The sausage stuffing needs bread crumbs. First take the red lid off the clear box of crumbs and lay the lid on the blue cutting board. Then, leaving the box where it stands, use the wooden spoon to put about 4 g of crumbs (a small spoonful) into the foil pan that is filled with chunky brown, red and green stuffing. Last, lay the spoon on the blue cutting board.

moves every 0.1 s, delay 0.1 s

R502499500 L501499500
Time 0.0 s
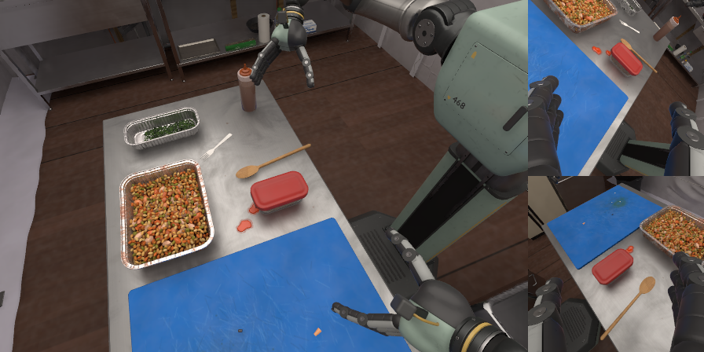C554 R506611409481558421404505526126t500425645i523574647m500574647r477574647e573604506 L539619283457561567553457573126t500576645i523426647m500426647r477426647e648548242

R501497500 L501497500
R501492500e500491500 L502492500e498493500
R502485501e500484500 L502484500e498484500
R502478501e500477500 L502478500e498479500
R502473500e499473500 L502473501e499478501
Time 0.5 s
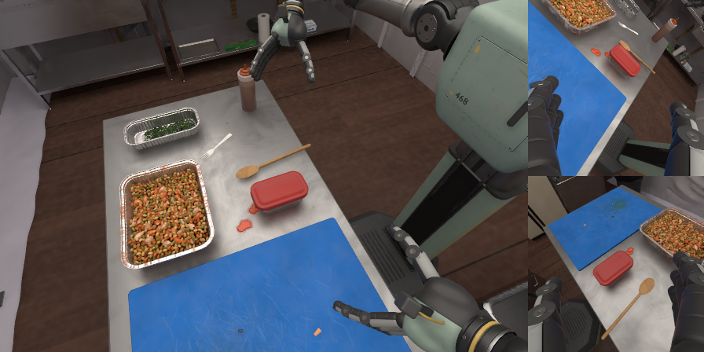C554 R506606409482558421404505526126t500425645i523574647m500574647r477574647e572600506 L539614283457561567553457573126t500576645i523426647m500426647r477426647e648544242

R502475500e499475500 L501476500e499479500
R501477500e500475500 L501477500e498479500
R501479500e500477500 L501479500e498479500
R501478500e500477500 L501478500e498479500
R502478500e500477500 L502478500e498479500
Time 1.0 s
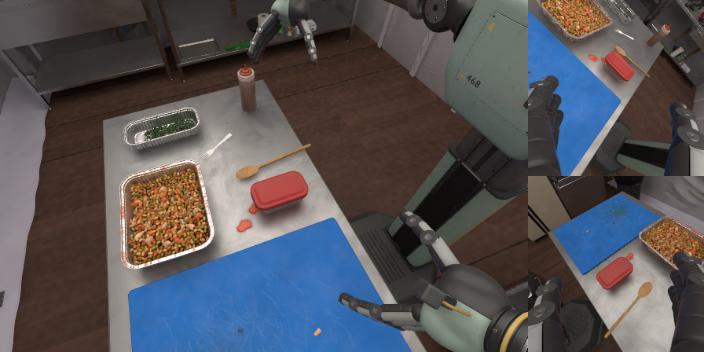C554 R506594409482558421404505526126t500425645i523574647m500574647r477574647e572588506 L539601283457561567553457573126t500576645i523426647m500426647r477426647e648532242

R502479501e500477500 L502479500e498479500
R502478501e500478500 L502479501e498479500
R501479500e500478500 L501479501e498480500
R501483500e500481500 L501483500e497481499
R502490500e501487500 L501490499e496486499
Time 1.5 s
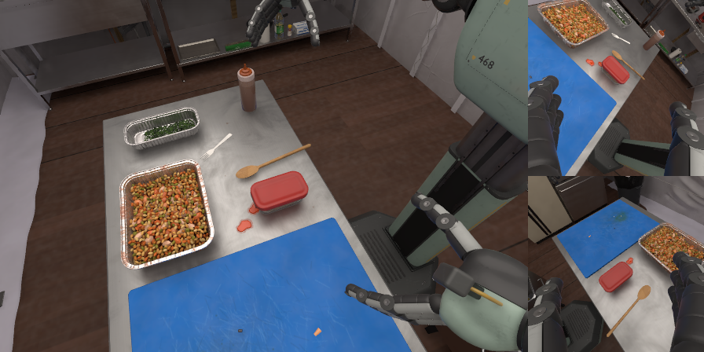C554 R506582409481558421404505526126t500425645i523574647m500574647r477574647e572576506 L539590283457561567553457573126t500576645i523426647m500426647r477426647e648521242

R502497500 L502497500
hold
hold
hold
hold
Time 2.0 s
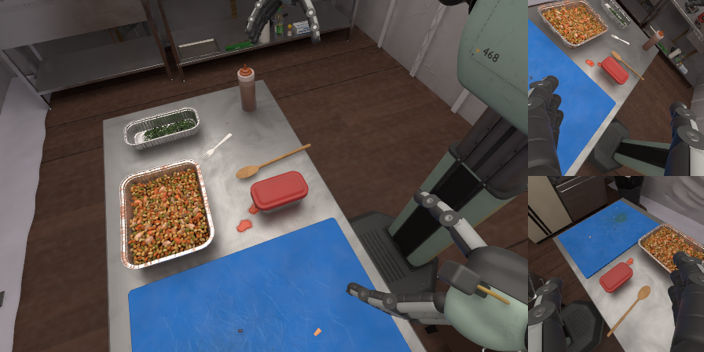C554 R506581409482558421404505526126t500425645i523574647m500574647r477574647e573574506 L539589283457561567553457573126t500576645i523426647m500426647r477426647e648518242

Ri500502499r500502499
Ri500510496r500510496
Ri500517491r500517491
Ri500516492r500516492
Ri500516490r500516490
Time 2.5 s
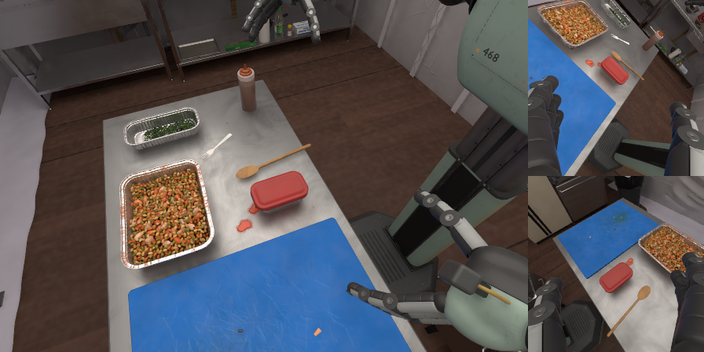C554 R506581409482558421404505526126t500425645i523585642m500574647r477585642e573574506 L539589283457561567553457573126t500576645i523426647m500426647r477426647e648518242

Ri500513491r500513491
hold
Ri500505496r500505496
Ri500504496r500504496
R501501499t500504500i500503497m500497500r500503497
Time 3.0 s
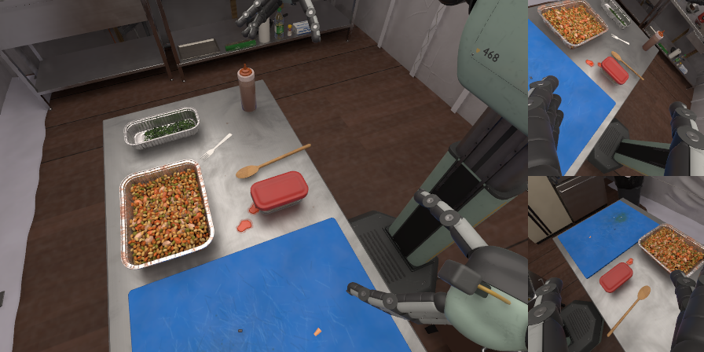C554 R506581409482558421404505526126t500424645i523600631m500574647r477600631e573574506 L539589283457561567553457573126t500576645i523426647m500426647r477426647e648518242

R501504497t500503501m500495502
R500510494501501501500t500514504i500497502m500478505r500497502
R499517489501502501500t500501499i500501500m500499499r500501500
R499525485501503501500t500505501i500500501m500494501r500500501
R499533481501504502500t500515503i500497503m500479502r500497503
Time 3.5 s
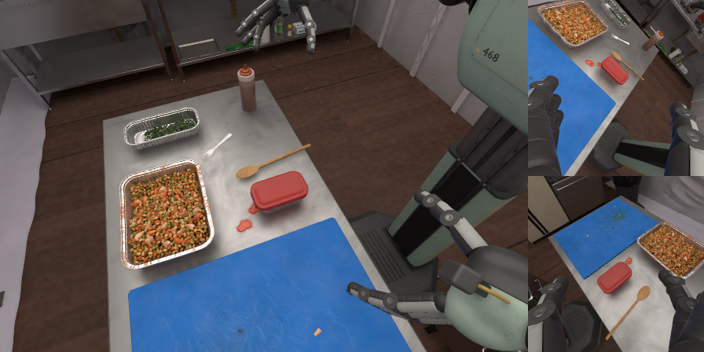C554 R505587405480559422404504528113t500432647i523601630m500562649r477601630e572574506 L539589283457561567553457573126t500576645i523426647m500426647r477426647e648518242

R499540478502505502500t500498499i500501500m500503499r500501500e497503498
R499544476502507501500t500495498m500510497e492515493
R500545475502509501500e489538485
R503545475502510501500e490559476
R505544476502512500500e495572467
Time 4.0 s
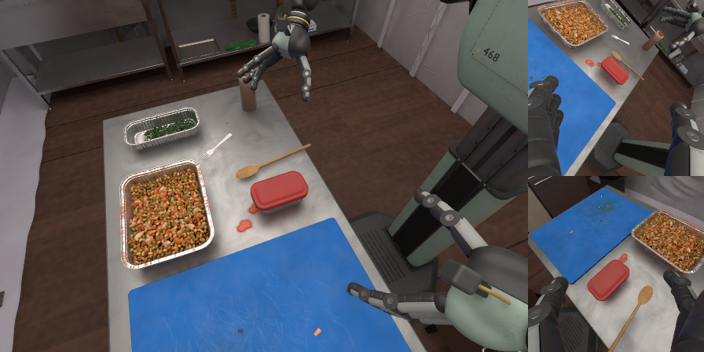C554 R503610393469562427408501540119t500430646i523602630m500567648r477602630e570582503 L539589283457561567553457573126t500576645i523426647m500426647r477426647e648517242

R507541478502514500500e503580457
R509539480502515500500e512577451
R512538481502516500500e520563455
R513539482501518500500e527548465
R514539484501519500500e537541471
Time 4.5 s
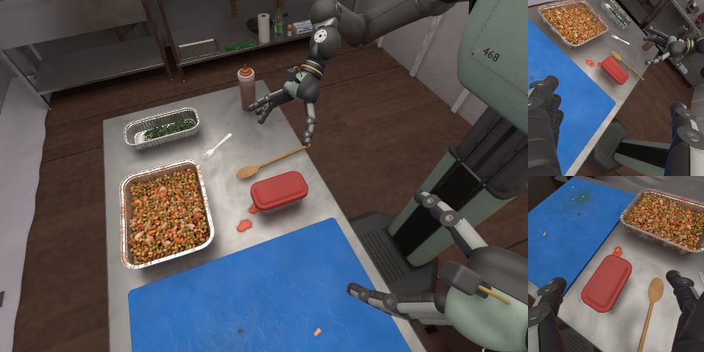C554 R506633381452564440422500563122t500429645i523602629m500569647r477602629e574620482 L539589283457561567553457573126t500576645i523426647m500426647r477426647e648517242

R514534487501517500500e544537473 L501499501
R512525491500513501500e545528478
R509518494500510501500e542519484
R507515496500508501500e538513488
R508515495499508500500e538510488
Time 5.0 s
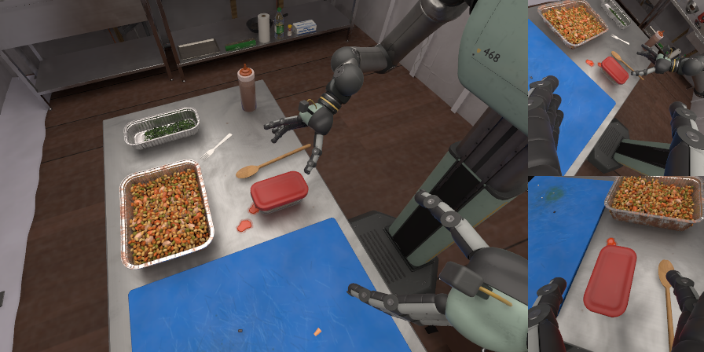C554 R512648375438564454440500580122t500429645i523602629m500569647r477602629e595637469 L539589283457561567553457573126t500576645i523426647m500426647r477426647e648518242

R507514495499508501500e534508488
R507514497500508501500e525506490
R508515498500508501500e515505490
R507515498499507501500e510506487
R506515498500507501500e510507481
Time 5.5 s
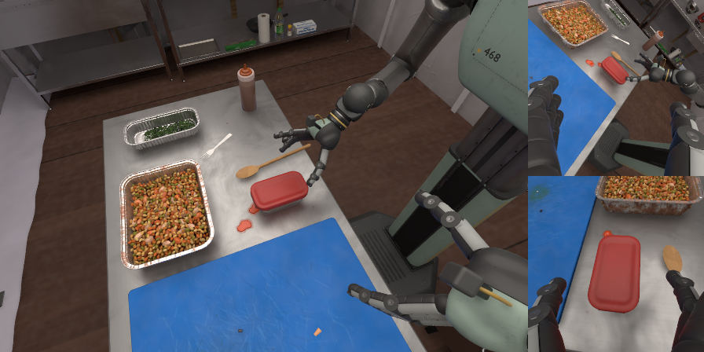C554 R516656372432563462451500587122t500429645i523602629m500569647r477602629e610641462 L540589283457561567553457573126t500576645i523426647m500426647r477426647e648517242

R507516497500508502500e510508476
R509518495500510502500e512508473
R508516496500508501500e510507477
R506510498500506501500e507504483
R503505500e504503490
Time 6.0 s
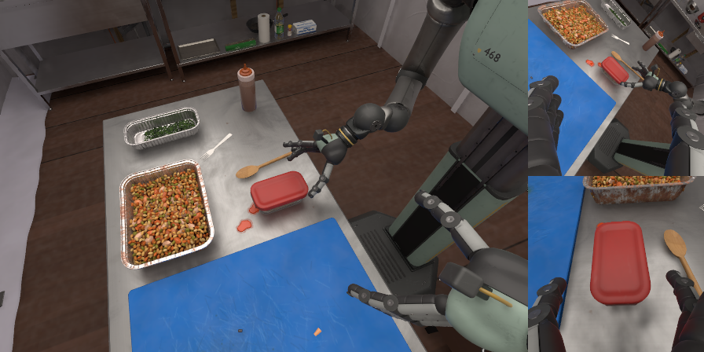C554 R520665369427562471463500593122t500429645i523602629m500569647r477602629e616645451 L540589283457561567553457573126t500576645i523426647m500426647r477426647e648517242

hold
hold
hold
hold
hold
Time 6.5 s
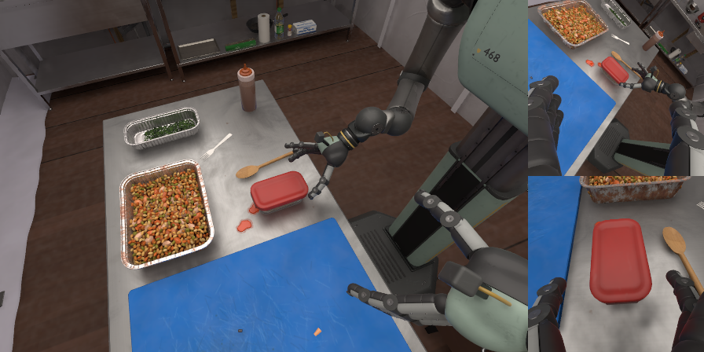C554 R520666369426561473465500594122t500429645i523602629m500569647r477602629e617645449 L539589283457561567553457573126t500576645i523426647m500426647r477426647e648518242

hold
R501498502
hold
hold
hold
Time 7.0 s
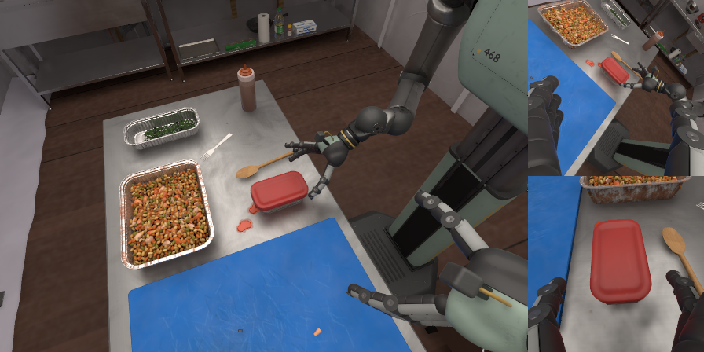C554 R520665369426561473465500594122t500429645i523602629m500569647r477602629e618645449 L539589283457561567553457573126t500576645i523426647m500426647r477426647e648518242

R499505501
R497511501
R495518501
R494524501
R494525501
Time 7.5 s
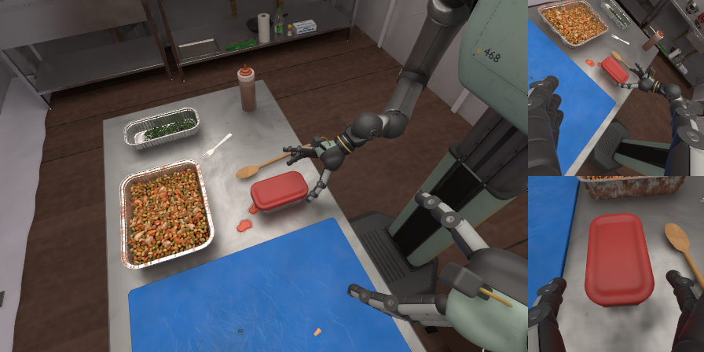C554 R518672369426561473465500594122t500429645i523602629m500569647r477602629e617645450 L539589283457561567553457573126t500576645i523426647m500426647r477426647e648518242

R495523501
R496520500
R497518499e495500500
R498512499e495500499
R499507500e497500499
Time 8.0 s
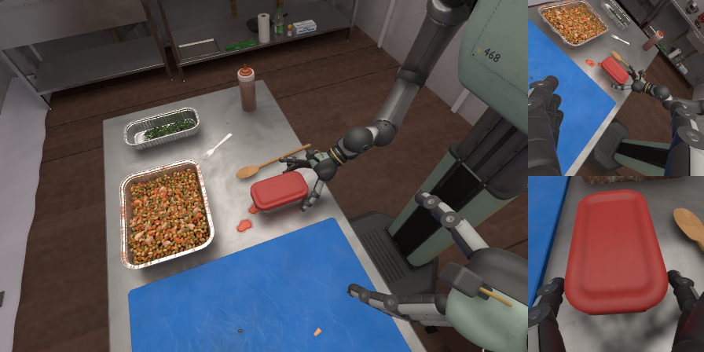C554 R515683369426561473465500594122t500429645i523602629m500569647r477602629e616645452 L539589283457561567553457573126t500576645i523426647m500426647r477426647e648518242

hold
R500500502
hold
hold
Rt500502500m500499500
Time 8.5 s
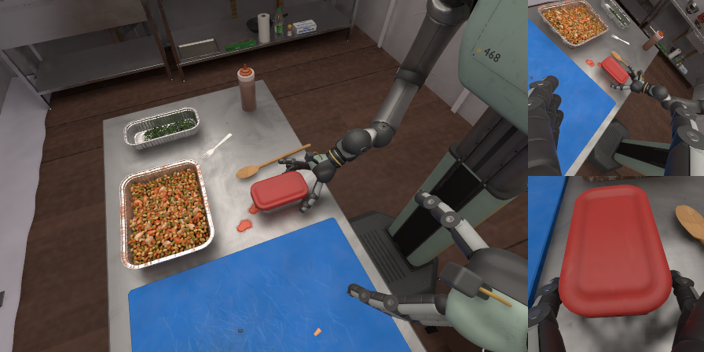C554 R515685369426561473465500594122t500429645i523602629m500569647r477602629e615645452 L539589283457561567553457573126t500576645i523426647m500426647r477426647e648517242

Rt500505500m500496500
hold
Rt500504500m500496500
Rm500497499
Rt500502499m500497499
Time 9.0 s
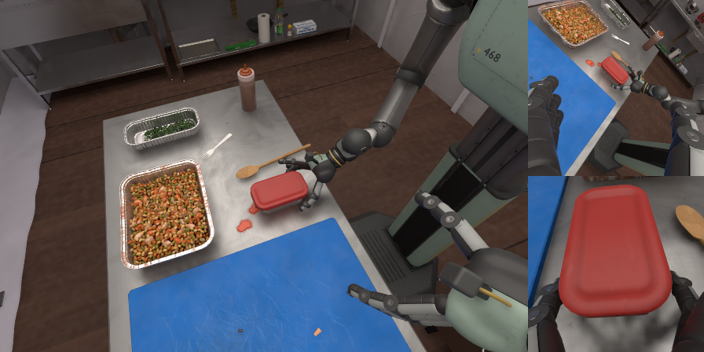C554 R515685369426561473465500594112t500434645i523602629m500564647r477602629e615645452 L539589283457561567553457573126t500576645i523426647m500426647r477426647e648517242

Rt500502500m500496500
Rt500503500m500495500
Rt500503500m500495500
Rt500504500m500495500
Rm500495500
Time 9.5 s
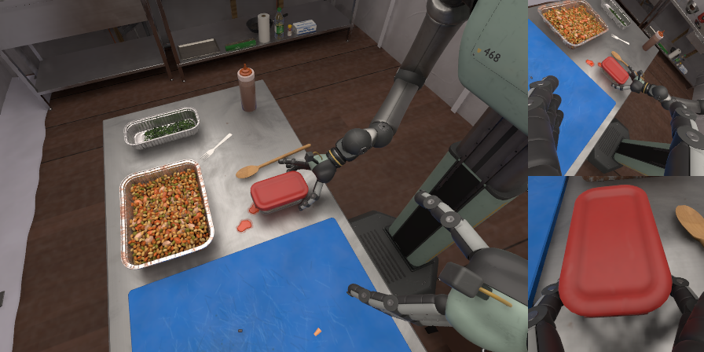C554 R515685369426561473465500594102t500438645i523602629m500557647r477602629e615645452 L539589283457561567553457573126t500576645i523426647m500426647r477426647e648517242

Rt500503500m500495500
Rt500503500m500495500
Rt500504500m500495500
Rt500504500m500495500
Rt500504500m500495500
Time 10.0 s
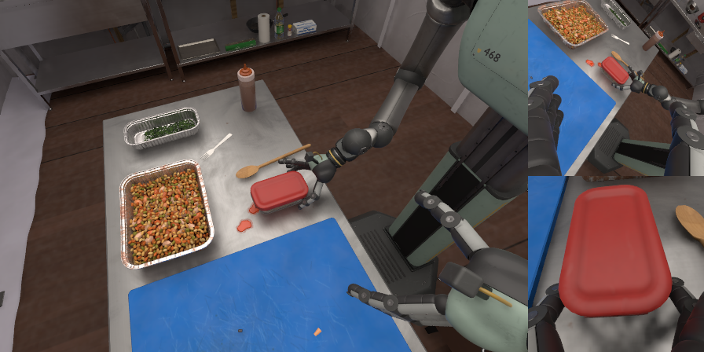C554 R515685369426561473465500594090t500442645i523602629m500550647r477602629e615645452 L539589283457561567553457573126t500576645i523426647m500426647r477426647e648517242

Rt500504500m500495500
Rt500504500m500495499
Rt500504500m500495497
Rt500505500m500495495
Rt500505500m500494494
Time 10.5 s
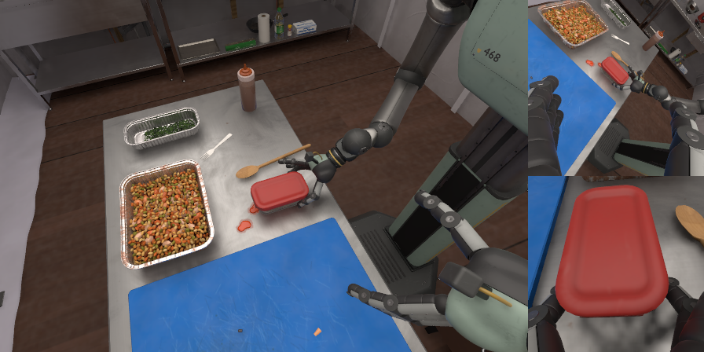C554 R515685369426561473465500594078t500447645i523602629m500543645r477602629e615645452 L539589283457561567553457573126t500576645i523426647m500426647r477426647e648517242

Rt500505500m500495494
Rt500505500i500499501m500493501r500499501
Rt500516499i500495504m500479499r500495504
Rt500526497i500494505m500466494r500494505
Rt500528497i500494505m500463490r500494505
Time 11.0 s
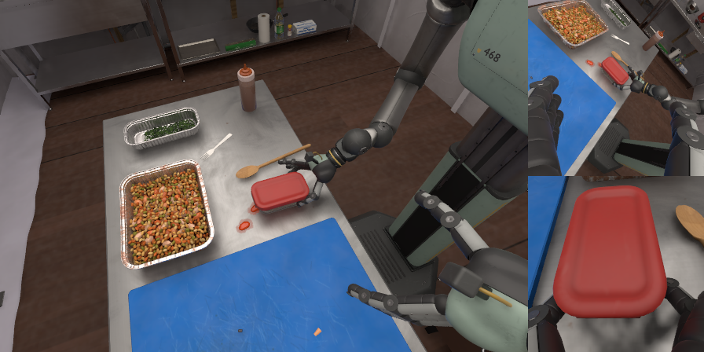C554 R515685369426561473465500594072t500450645i523600631m500540642r477600631e615645452 L539589283457561567553457573126t500576645i523426647m500426647r477426647e648517242

Rt500529496i500494505m500464485r500494505
Ri500494505r500494505
Ri500493505r500493505
Ri500493504r500493504
Ri500493504r500493504
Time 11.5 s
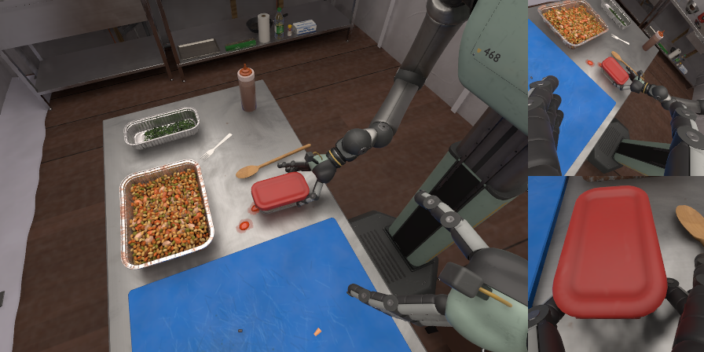C554 R515685369426561472465500594070t500451645i523591638m500539641r477591638e615645452 L539589283457561567553457573126t500576645i523426647m500426647r477426647e648517242

R501499501500501500500i500493504r500493504
Ri500493504r500493504
hold
hold
R500499501500500499500i500497501m500465487r500497501
